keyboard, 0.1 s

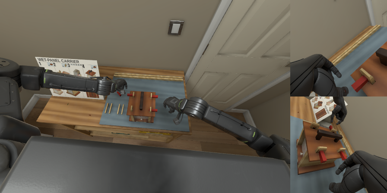R 126 548 234, 0 100 -1, -58 1 82, 12, tips 12 22 105, 13 57 106, 5 36 62, -9 34 55, -18 33 50. L -126 558 369, 17 99 0, -21 4 -98, 14, tips 13 -21 104, 13 -57 105, 5 -37 62, -8 -34 55, -18 -33 50. Base. Head 5 60. Camera 741, 0 87 50, 100 0 0

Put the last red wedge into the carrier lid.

L> a9 f11 w8 i1 e5 j3
